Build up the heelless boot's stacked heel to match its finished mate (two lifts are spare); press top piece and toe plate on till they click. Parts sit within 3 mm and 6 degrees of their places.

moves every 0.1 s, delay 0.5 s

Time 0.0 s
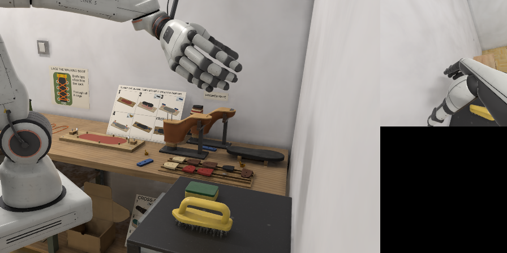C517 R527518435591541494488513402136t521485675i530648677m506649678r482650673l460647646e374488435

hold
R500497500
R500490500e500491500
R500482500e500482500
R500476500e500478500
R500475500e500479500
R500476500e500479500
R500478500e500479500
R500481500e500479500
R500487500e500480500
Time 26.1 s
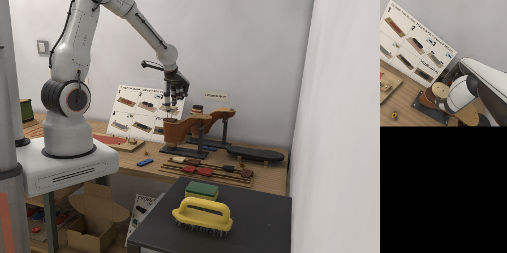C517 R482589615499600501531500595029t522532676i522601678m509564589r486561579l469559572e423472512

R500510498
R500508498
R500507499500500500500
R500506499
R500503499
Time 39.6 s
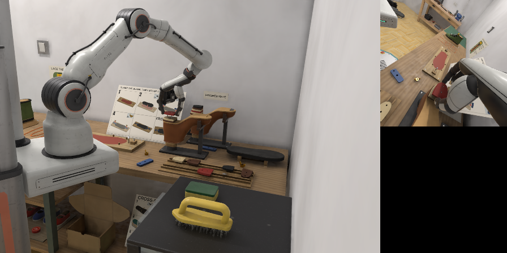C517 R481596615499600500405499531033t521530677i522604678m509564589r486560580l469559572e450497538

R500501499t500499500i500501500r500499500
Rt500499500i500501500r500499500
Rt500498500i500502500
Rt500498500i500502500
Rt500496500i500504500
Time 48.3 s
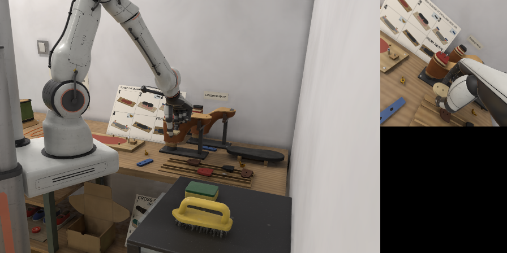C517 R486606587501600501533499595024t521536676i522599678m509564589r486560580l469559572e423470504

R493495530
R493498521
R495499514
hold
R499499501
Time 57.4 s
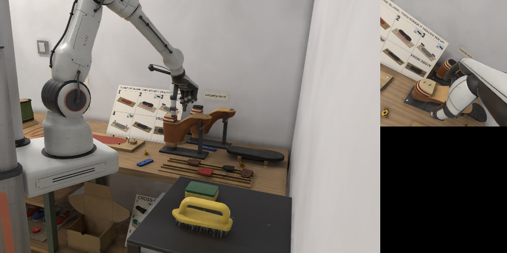C517 R497590607499600502547499588063t521505677i521619678m508561605r486557594l470555585e426472510

R535504468499522499500t501509483i501498496
R533509468499521499500t501505487
R531513468499521498500t501504490
R529517468499521499500t499501501i500498499r500500499l500500499
R528521469499521499500t499503502i500496499m501500497r500501497l500501497
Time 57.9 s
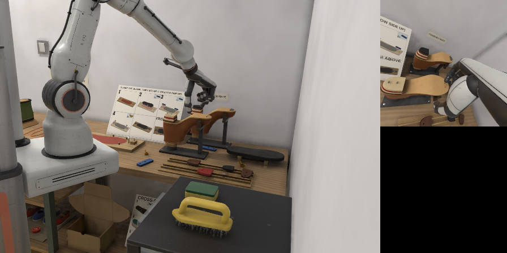C517 R515585594499600503575499566039t521522674i522603660m508561605r486557594l470555585e426472507

R530523468502522500500t500501498i500500499m500501500r500501500l500501500
R530526468506523501500t502502495i500502501r500500501l500500501
R531527468509523502500t501500495m500500502
R530528470510523501500
R528528473510521500500
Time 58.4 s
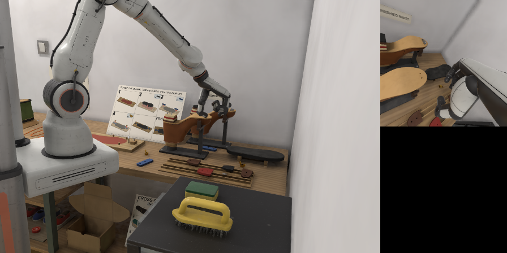C517 R533593575499600504596500528029t522530660i524599656m508561605r486557593l470555584e433474508

R524527476509519499500l501500500
R521527478507518498500
R519528479505517498500
R518531478503514499500
R516533477502511499500
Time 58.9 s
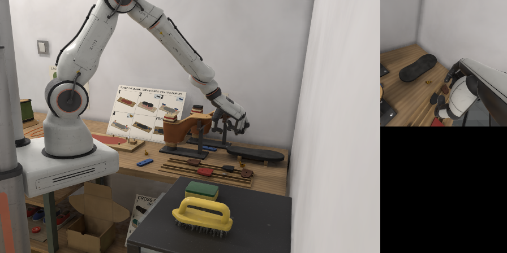C517 R550608560500598521599503487028t523532654i523601657m509562605r486557594l469556585e445480510

R512530480
R508526485
R505519491499501499500
R502513495
R500506498
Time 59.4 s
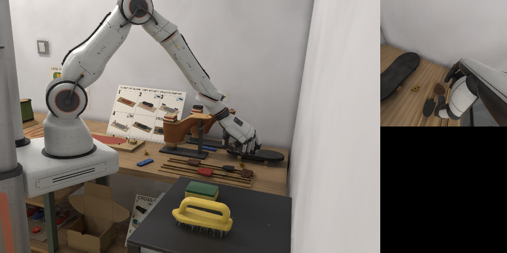C517 R560625548507595529592505461028t523532654i523601657m509562605r486557594l470556585e458488511

hold
hold
hold
hold
hold
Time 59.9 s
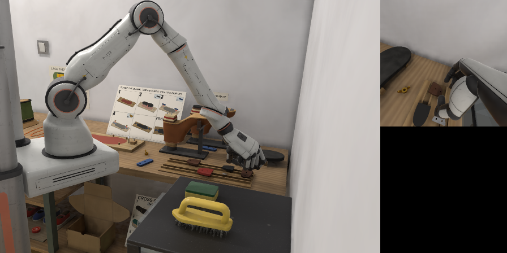C517 R563635543508596528591504459028t523532654i523601657m509562605r486557594l470556585e464493511

R499500500
hold
R499499500
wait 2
R503501503
R506505507
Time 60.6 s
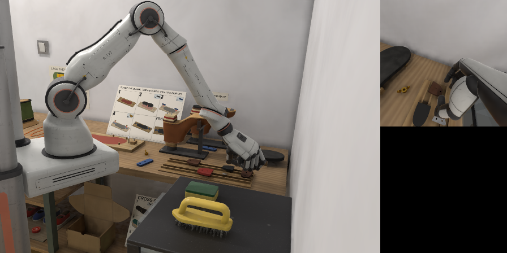C517 R563635543509596528591504459028t523532654i523601657m509562605r486557594l470556585e464494512

R507510509
R506513508500499499500
R503512506
R501510505
R500509503
R500509502
hold
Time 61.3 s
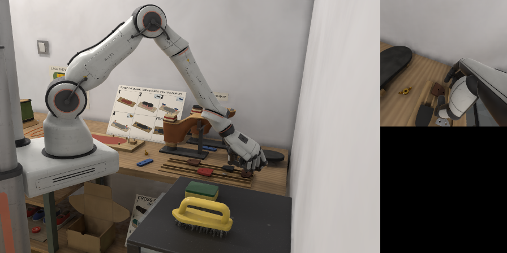C517 R566638546508596528591504459028t523532654i523601657m509562605r486557594l470556585e468498514

R500500500
hold
Rt501508500i500495499
hold
hold
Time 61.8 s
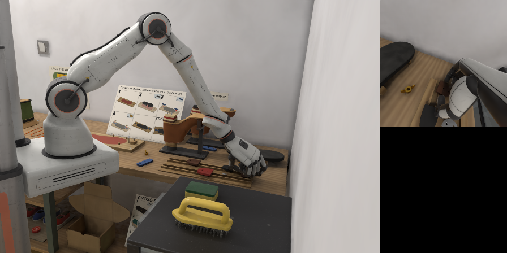C517 R567644548509596528591504460028t523532654i523601657m509562605r486557594l470556585e470501516

Rt500499500i500499500
Rt500500499i501497499m500500498r500500498l500500499
Rt500503499i501494498m500499495r500500496l500500496
Rt500505499i501493498r500500496l501500496
Rm500500495r500500496l501501496
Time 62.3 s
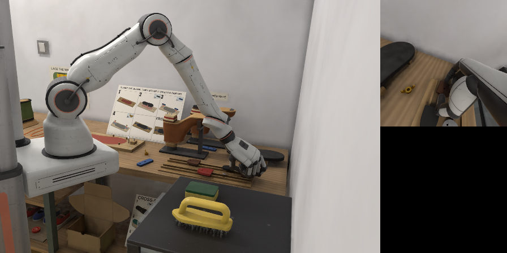C517 R567644548509596528591504460022t524537655i523599657m509562605r486557594l470556585e470502516

Ri501493498m500500495r500500496l501501496
Rr500500496
Rm500500496r500501496l501501497
Rm500500496r500501496l500501497
hold
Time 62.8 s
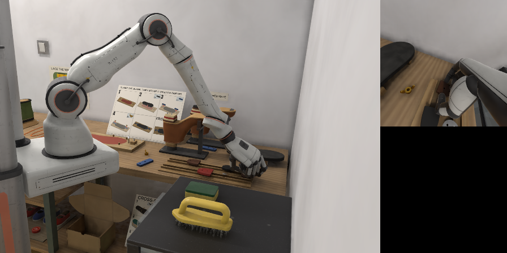C517 R567644548509596528591504459021t524538654i524599657m509561601r486557590l470556581e470502516

R498497500m500500496r500501496l500501497
R498494500
R497491501t501504499i501493498m500501497r499501497l500501498
R497490500t501506498m500502498r499502498l500501498
R495488500
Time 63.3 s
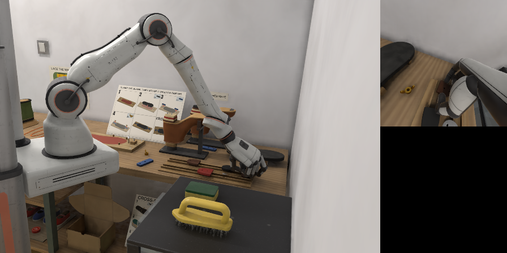C517 R567644548509596528591504459021t524538654i523599657m509561594r486557584l470558576e470502516

R492486500500501500500
R486482501500503500500m500501499r500502499
R479476502499506501500
R471471504497510502500
R465469507494514503500
